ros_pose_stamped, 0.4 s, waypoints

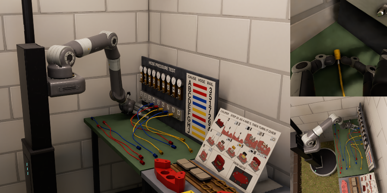R 673 369 10, 62 35 -70, 58 -81 11, 13, tips 0 -21 158, 30 122 159, 0 16 160, -30 125 157. Base. Camera -509 -1946 830, 47 85 -26, 88 -48 -1
pose: {position: {x: 0.6727, y: 0.3687, z: 0.0102}, orientation: {x: -0.872, y: -0.303, z: -0.379, w: 0.067}}
gripper: {position: 0.0131}
thumb: {thumb_x: 0.0000, thumb_y: -0.0208, thumb_z: 0.1582}
index: {index_x: 0.0303, index_y: 0.1221, index_z: 0.1594}
middle: {middle_x: 0.0000, middle_y: 0.0156, middle_z: 0.1604}
ring: {ring_x: -0.0303, ring_y: 0.1246, ring_z: 0.1570}
base: {forward: 0.0000, left: 0.0000, turn_left: 0.000}

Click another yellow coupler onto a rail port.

pose: {position: {x: 0.6725, y: 0.3687, z: 0.0100}, orientation: {x: -0.872, y: -0.303, z: -0.379, w: 0.067}}
gripper: {position: 0.0000}
thumb: {thumb_x: 0.0000, thumb_y: -0.0169, thumb_z: 0.1562}
index: {index_x: 0.0303, index_y: 0.1226, index_z: 0.1584}
middle: {middle_x: 0.0000, middle_y: 0.0088, middle_z: 0.1576}
ring: {ring_x: -0.0303, ring_y: 0.1221, ring_z: 0.1586}
base: {forward: -0.0003, left: 0.0000, turn_left: 0.000}
